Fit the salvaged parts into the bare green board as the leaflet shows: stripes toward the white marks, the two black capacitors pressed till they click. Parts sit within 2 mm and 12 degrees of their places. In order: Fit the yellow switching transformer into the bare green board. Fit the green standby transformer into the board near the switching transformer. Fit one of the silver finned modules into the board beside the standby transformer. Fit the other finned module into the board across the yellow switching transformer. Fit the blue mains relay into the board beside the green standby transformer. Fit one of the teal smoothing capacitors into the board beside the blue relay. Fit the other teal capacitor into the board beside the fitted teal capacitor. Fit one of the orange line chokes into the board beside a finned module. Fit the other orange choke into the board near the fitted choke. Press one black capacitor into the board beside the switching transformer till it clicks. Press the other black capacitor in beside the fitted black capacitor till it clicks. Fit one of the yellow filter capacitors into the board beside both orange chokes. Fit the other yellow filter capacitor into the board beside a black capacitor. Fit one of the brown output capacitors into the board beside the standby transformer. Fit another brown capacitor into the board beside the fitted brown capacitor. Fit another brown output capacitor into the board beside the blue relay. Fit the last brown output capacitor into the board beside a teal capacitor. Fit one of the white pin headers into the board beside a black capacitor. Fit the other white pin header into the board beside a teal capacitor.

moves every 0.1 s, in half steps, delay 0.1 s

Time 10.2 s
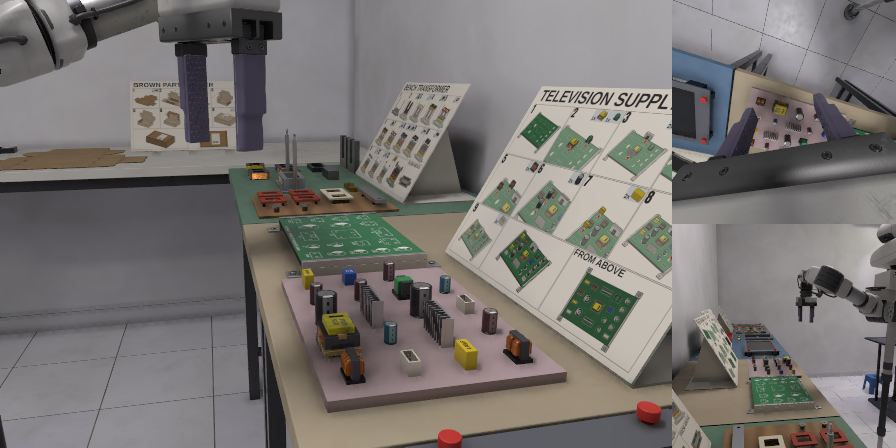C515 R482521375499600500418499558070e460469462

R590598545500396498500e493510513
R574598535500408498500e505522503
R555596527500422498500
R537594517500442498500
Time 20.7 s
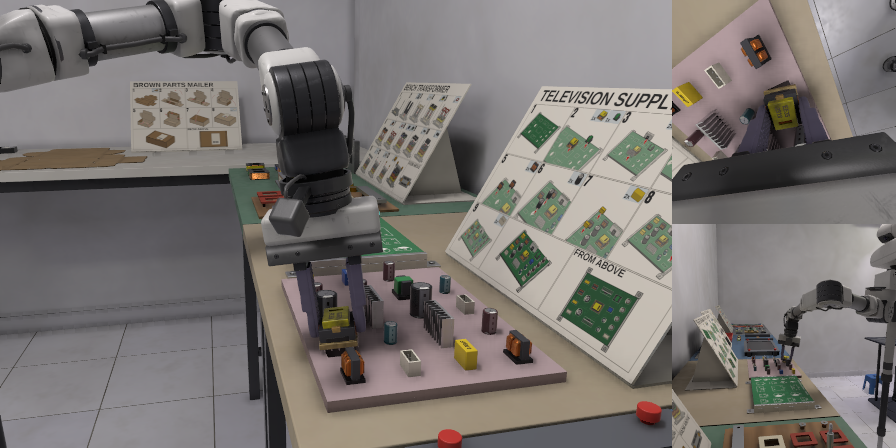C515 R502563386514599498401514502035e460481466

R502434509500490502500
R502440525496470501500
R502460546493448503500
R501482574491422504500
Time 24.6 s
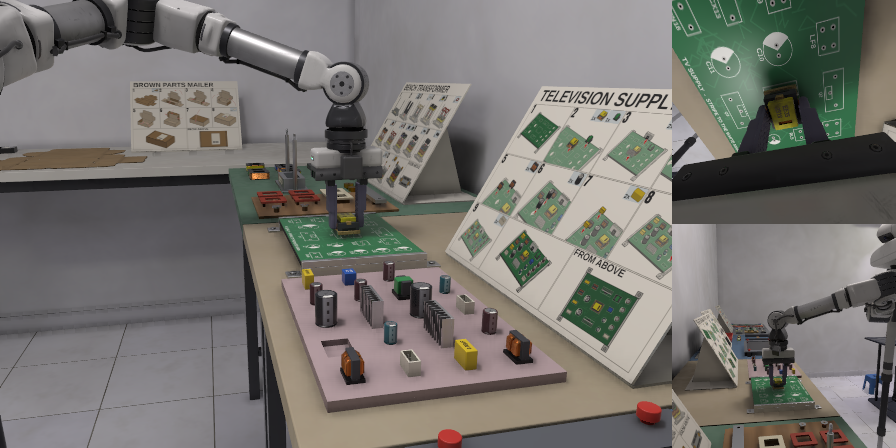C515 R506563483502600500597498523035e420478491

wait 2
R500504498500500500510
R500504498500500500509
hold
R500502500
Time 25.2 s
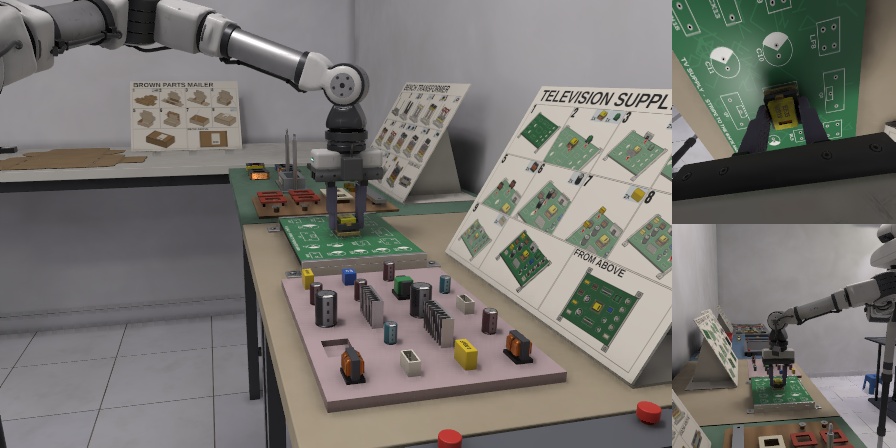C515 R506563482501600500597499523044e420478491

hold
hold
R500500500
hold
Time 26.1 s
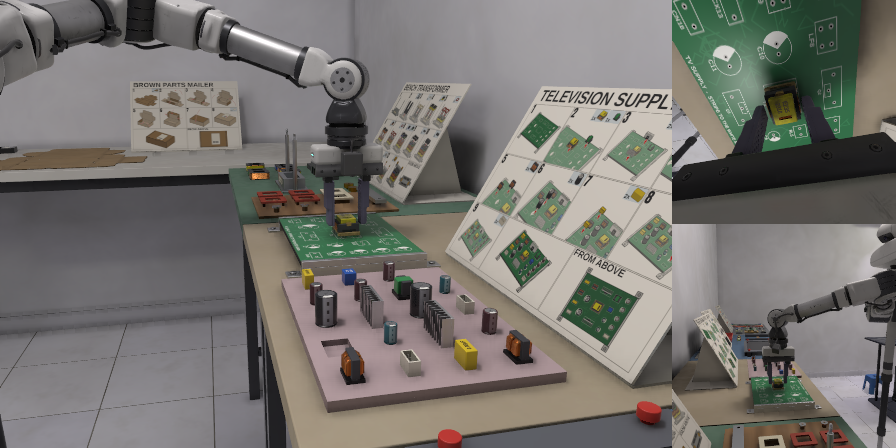C515 R506559481502600500597498523044e420475490

R518470440
R524486413500500500490
R530498388
R532500376
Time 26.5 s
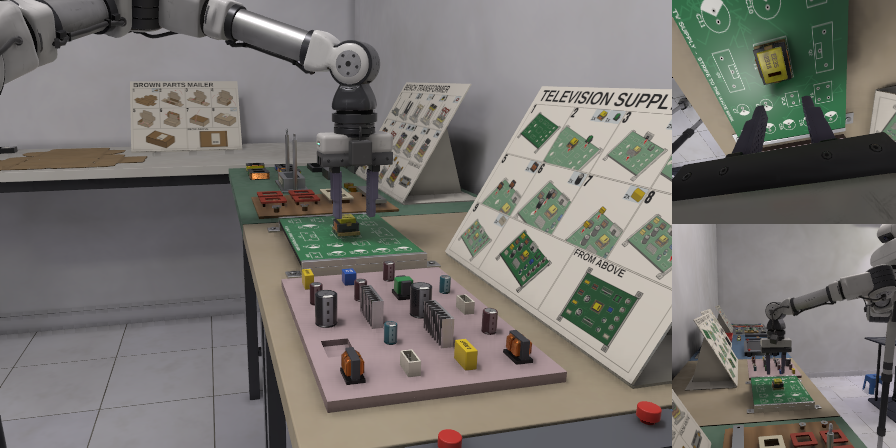C515 R510555466502600500597498523044e426472487

R534500370
R534500370498502502500
R534500377
R531500384
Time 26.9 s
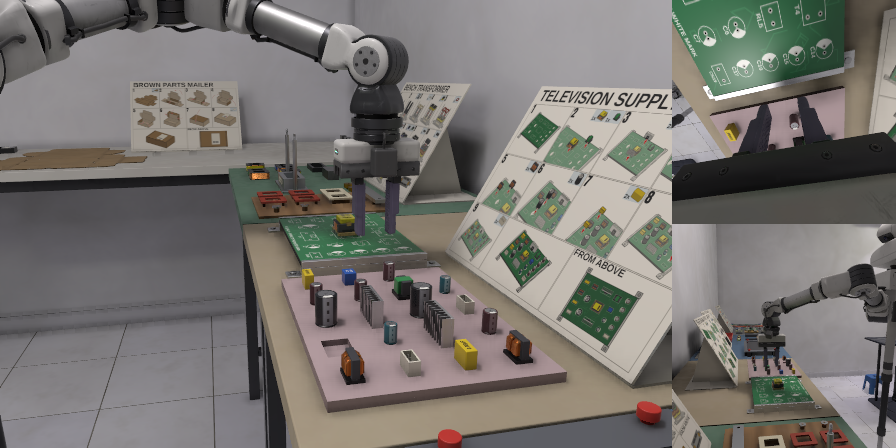C515 R517555440501600499597500523034e441471479

R525500401
R521502419
R516510440
R512520458
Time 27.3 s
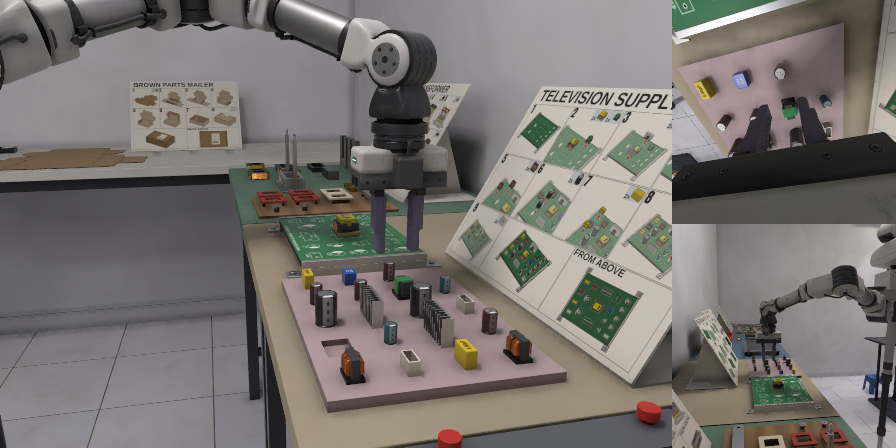C515 R522556423500600499597500523034e451471472

R505520477
R502514490
R500506498
Re500506502
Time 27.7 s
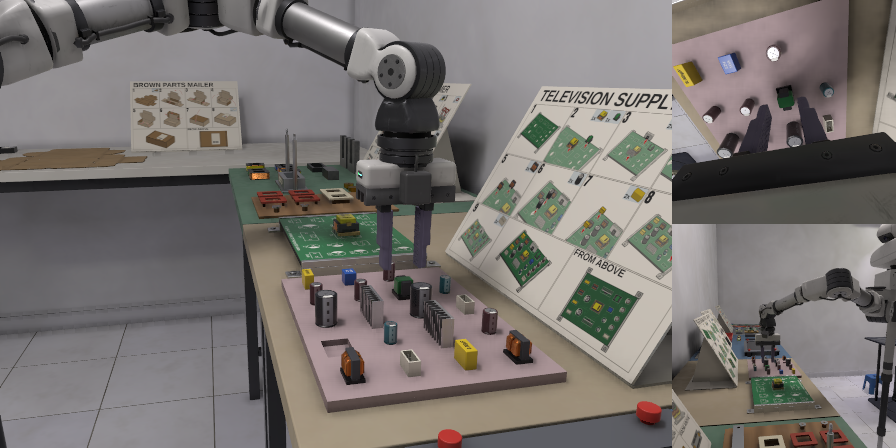C515 R522559420500600499597500523034e454473470

hold
R500500500
hold
hold
R502508498
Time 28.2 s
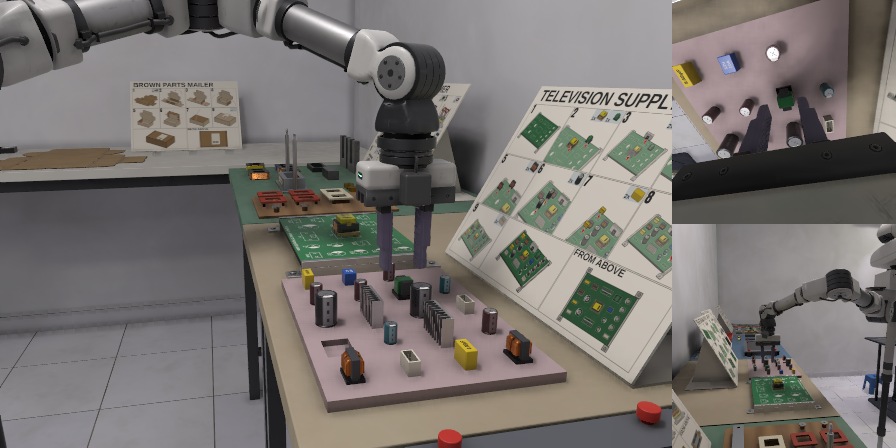C515 R522559420501600499597500523034e453473471

R502516498
R502526498
R502530500
R500526500
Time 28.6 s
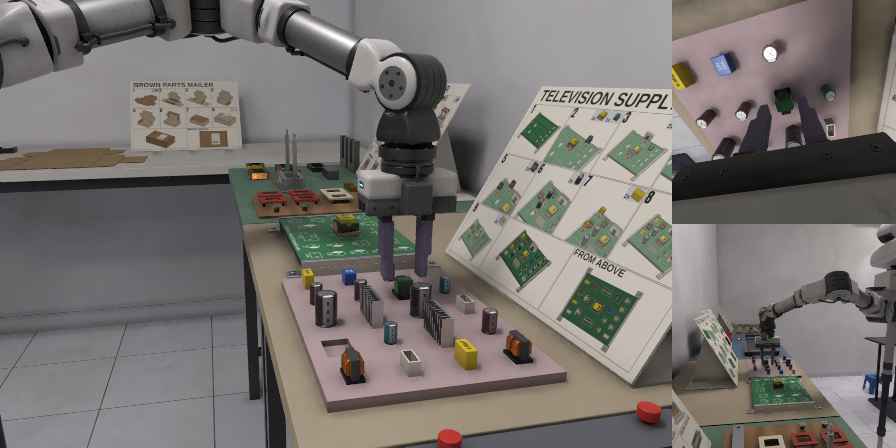C515 R523563419500600499597500523034e455476470

R500518500
R500508500
hold
hold
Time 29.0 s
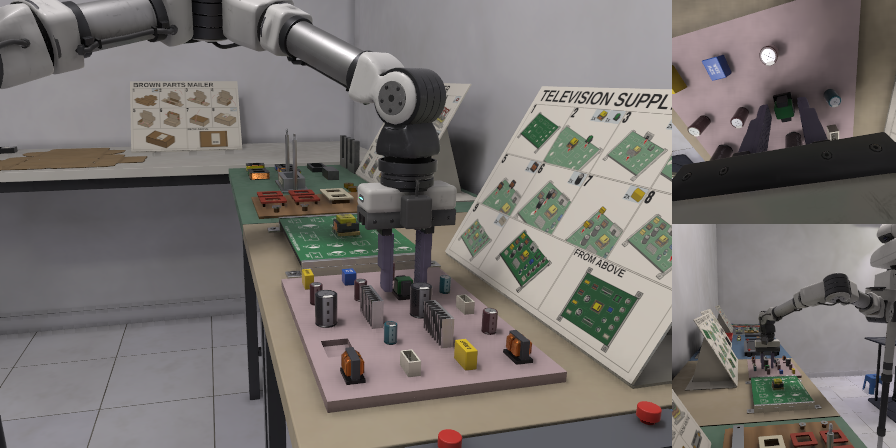C515 R523566420501600499597500523034e455477470

R500500500500500500466
hold
hold
hold
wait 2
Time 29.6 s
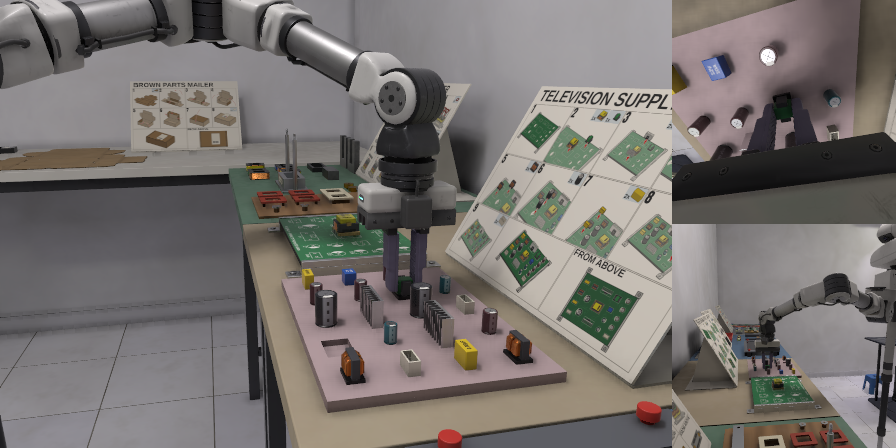C515 R523566420501600499597500523020e455477470

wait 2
R500490500
R500474500500502500500
R502450502500508498500
R501434506500516498500
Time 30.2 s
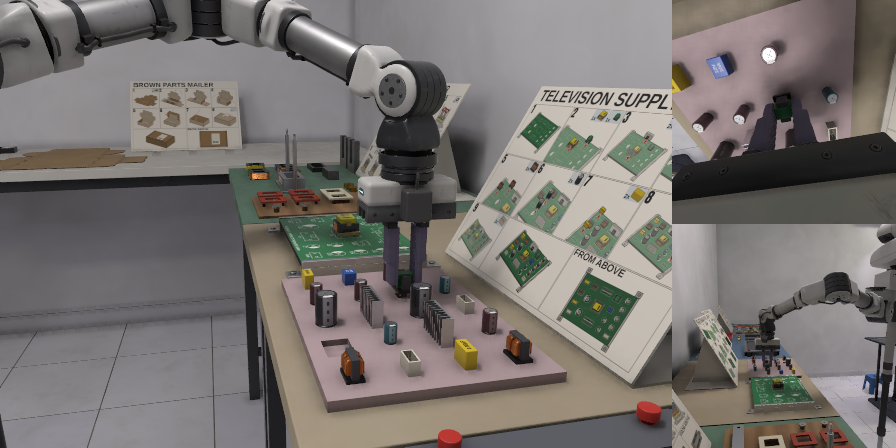C515 R523561420501600499598499521020e454474470

R500438516500538500500
R500456525502562502500
R501478541502584502500e480516524
R500494553500598500500
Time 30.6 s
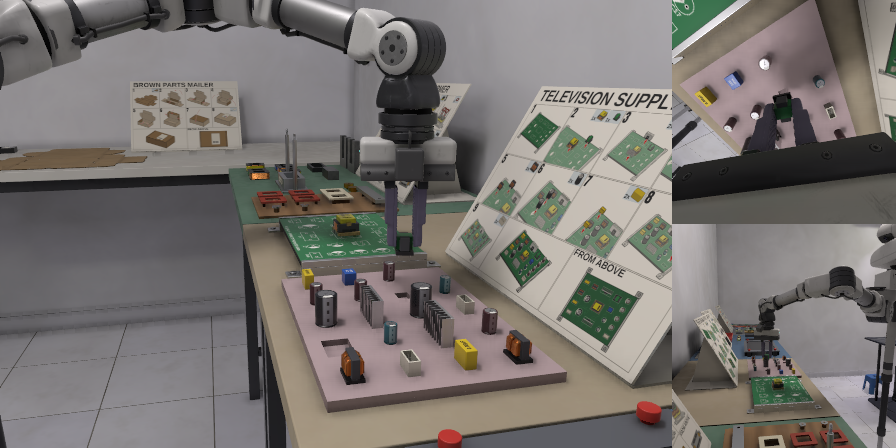C515 R523551424501600500598499482020e450472473

R500500570498606500500
R501502578500608500500
R501500586500608500500
R500500588500608500500
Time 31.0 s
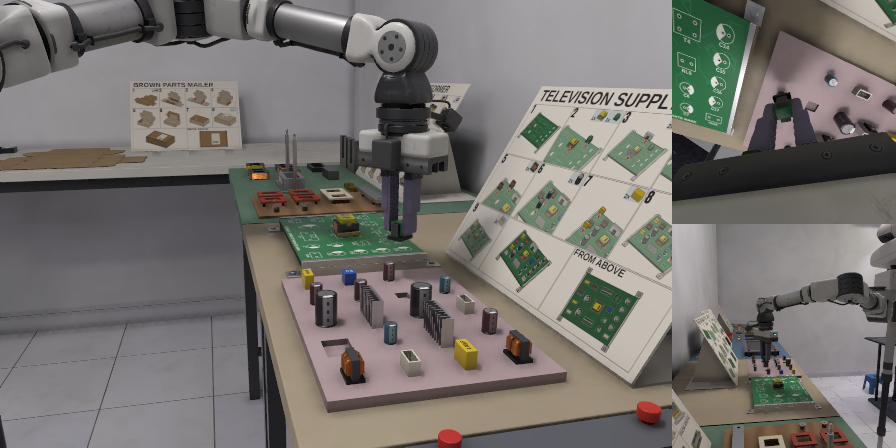C515 R523551442501600499553498415020e444478480

R501500586500610500500
R499502584502610500500
R501502578500610500500
R500502572500608500500
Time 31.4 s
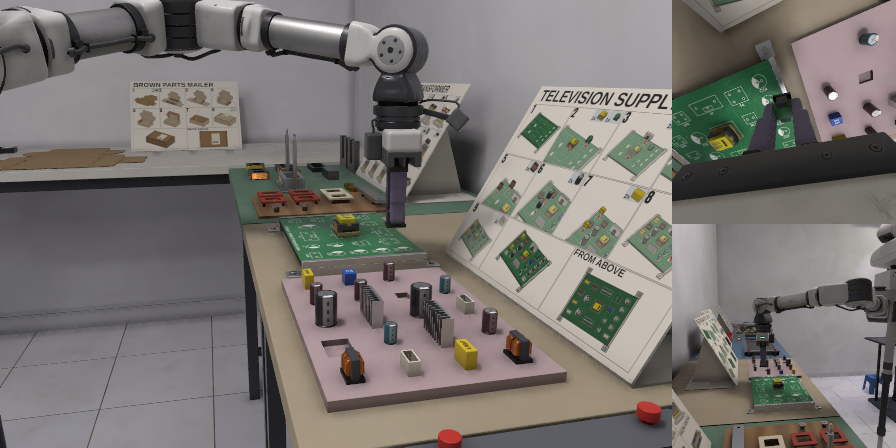C515 R523551456501600499490499400020e438482484

R502500564500608500500
R500500555500608500500e485522511
R500502543500604500500e488524509
R500504535500596500500
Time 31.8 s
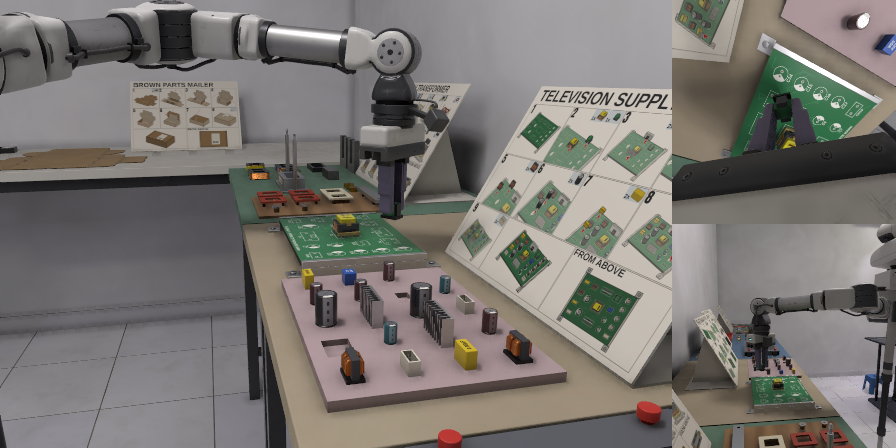C515 R523551468502600499420501439020e435487487

R500516525502580500500
R500528516500564500500
R500540508500542500500
R499540506500522500500
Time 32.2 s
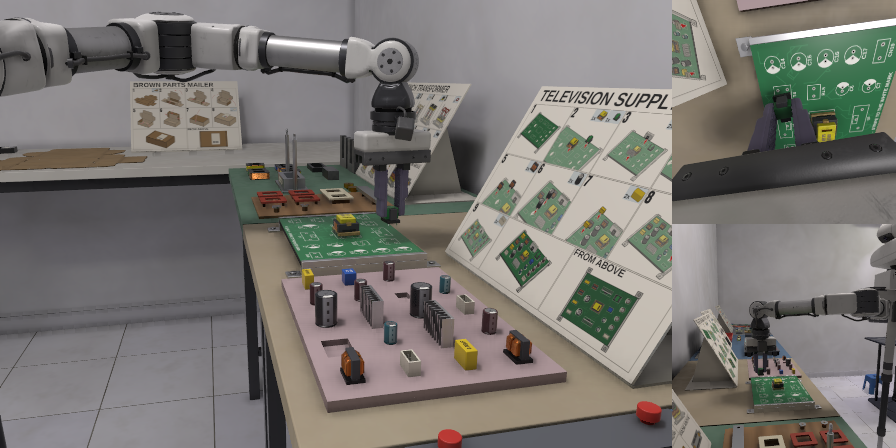C515 R523556472501600499404501473020e435491488

R500528502500510500500
R500516500
hold
hold
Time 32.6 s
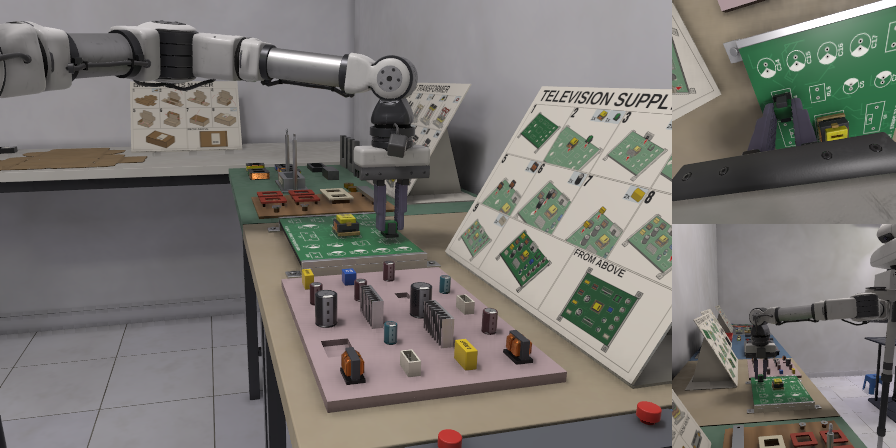C515 R523560472501600499403501477020e435493488

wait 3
R500502500
R502504502
hold
R502504500
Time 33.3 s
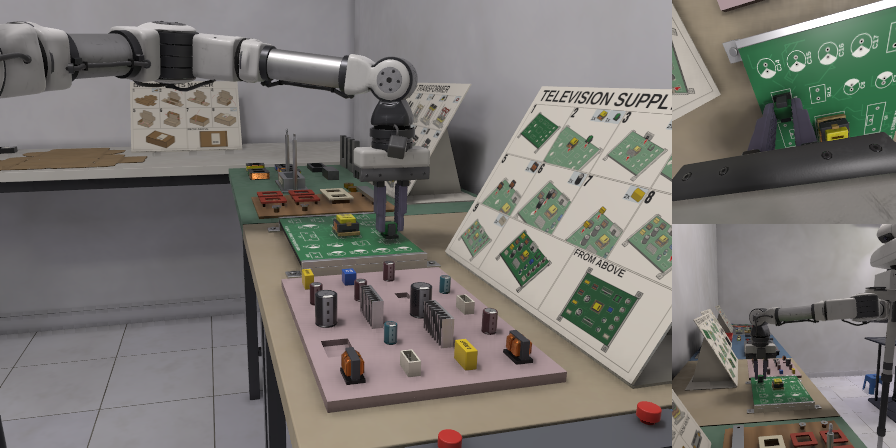C515 R523561472501600499403501477020e435493488

R500504500
R500506500
R500508500
R500510500
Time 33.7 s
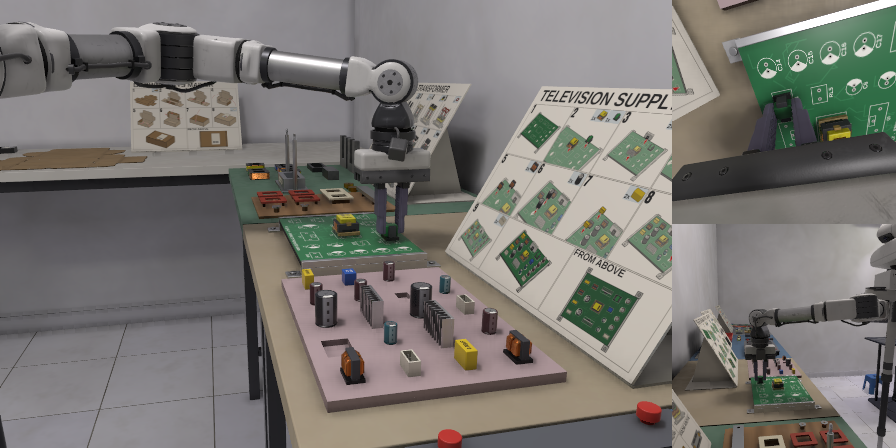C515 R524562472501600499403501477020e435494488

hold
R500502500500500498500
hold
hold
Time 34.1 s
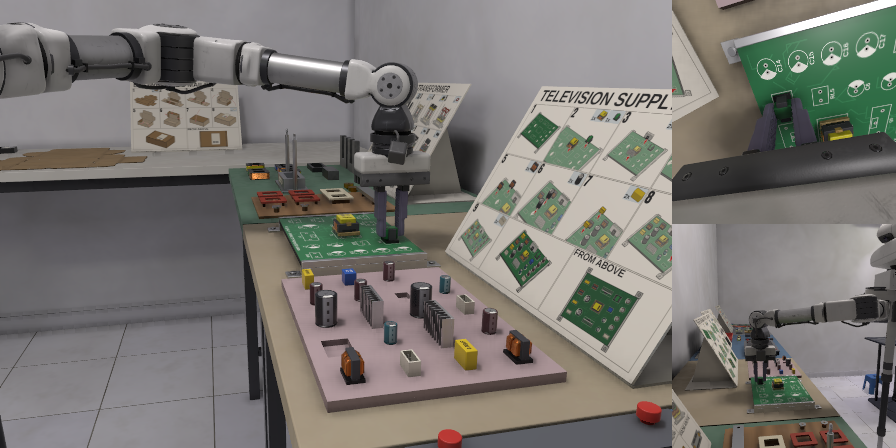C515 R524562472502600499403502477020e435494488

hold
R500502500500500500510
R500502500500500500508
hold
hold
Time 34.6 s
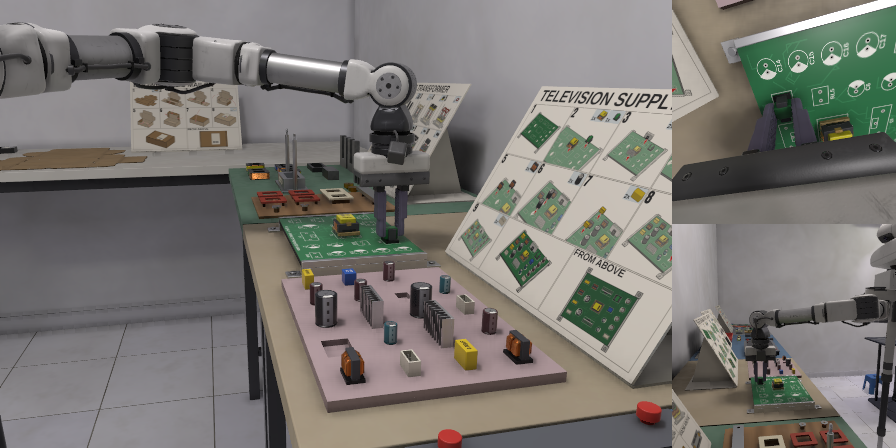C515 R523563472502600499403502477029e435494488

hold
hold
hold
hold
R500488500
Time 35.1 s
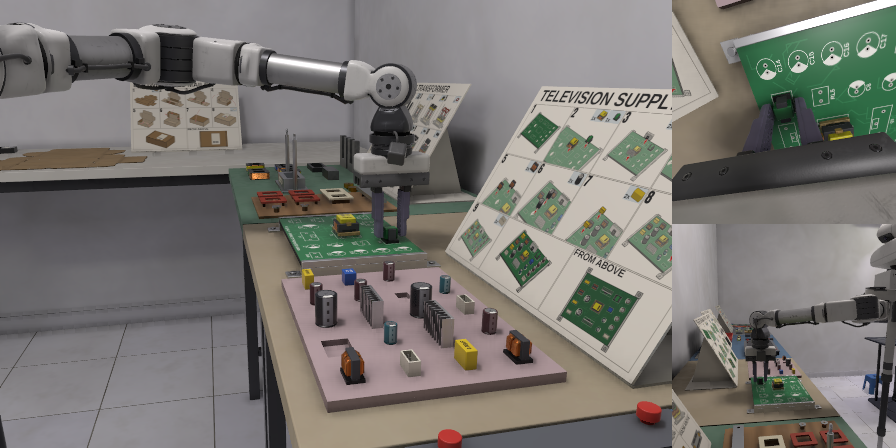C515 R524563472502600499403502477028e435494488

R501474496
R502462482
R503460462
R504472429
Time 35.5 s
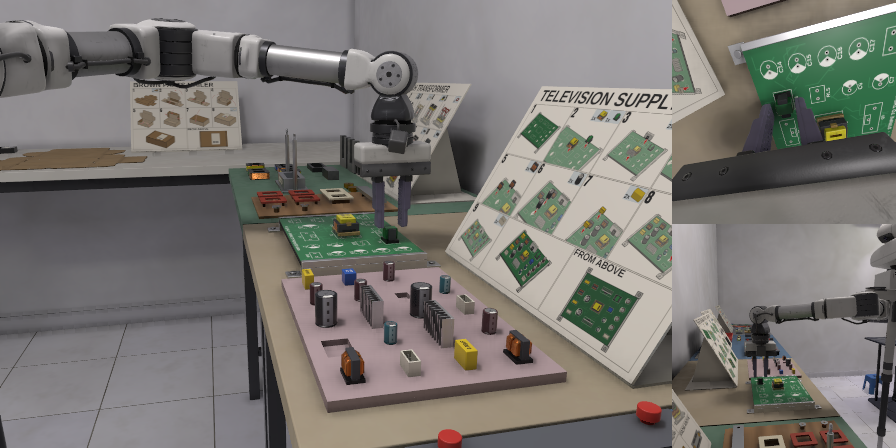C515 R524556469502600499403502477028e435491487

R506488403
R507498379
R509500369
R509500363
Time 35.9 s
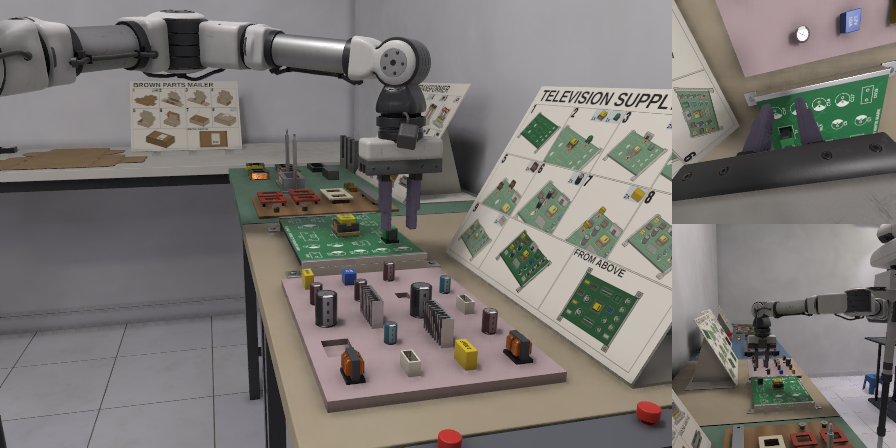C515 R525555446502600499403502477028e443489483

R509500363
R509500363
R508500364
R508500368
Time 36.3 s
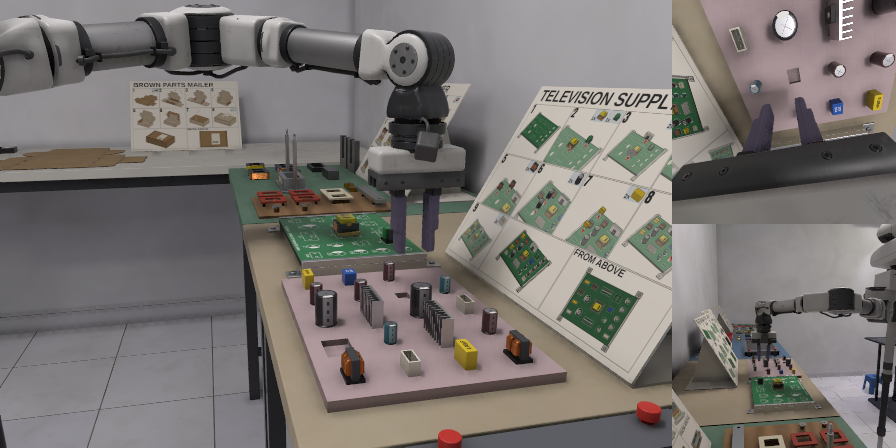C515 R527555419501600499403501477028e455488473

R506500376
R506500393
R506502411
R505510435
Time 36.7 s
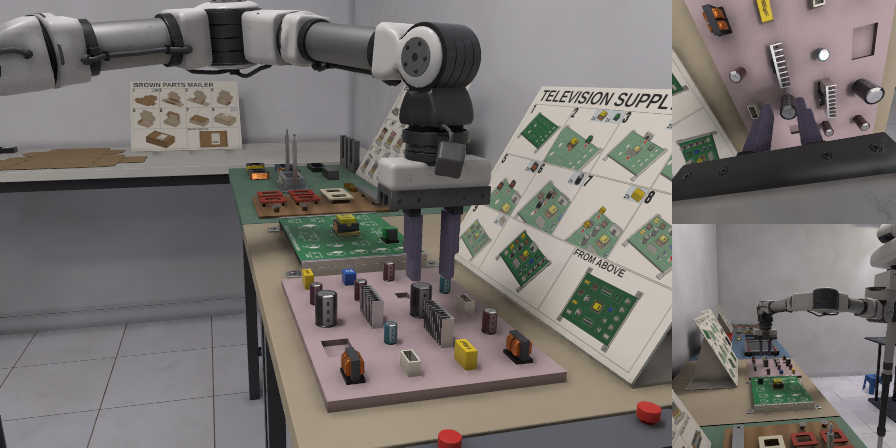C515 R528555397501600499403501477028e466488461

R502518455500500500500
R501520476
R501516488
hold
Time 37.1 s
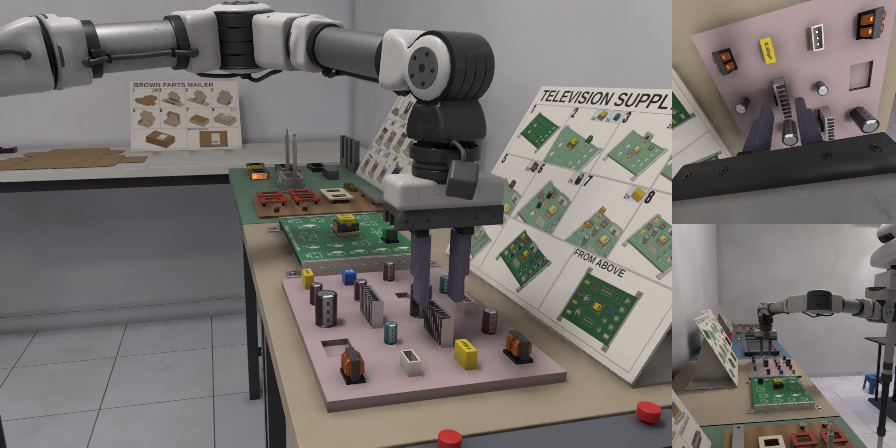C515 R529558390501600499403501477028e469490457

hold
R500500500
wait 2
R500504500
R500508498500500502500
R500514498
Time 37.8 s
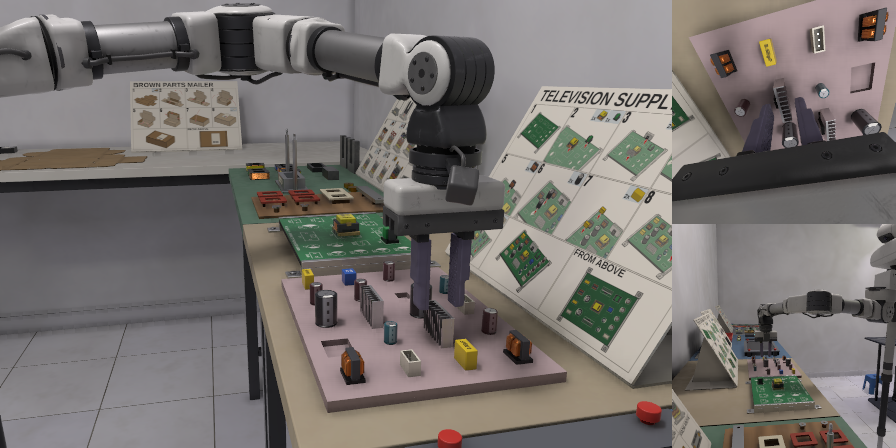C515 R529559390501600499403501477028e470490457

R500516498
R500514500
R500508500
hold
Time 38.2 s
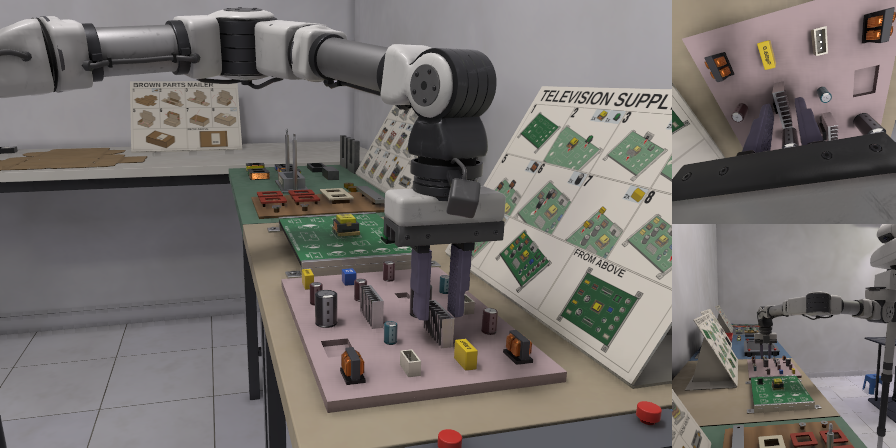C515 R529562390500600499403500477028e470492457

hold
R500500500498502500472
hold
R500500500500500500500
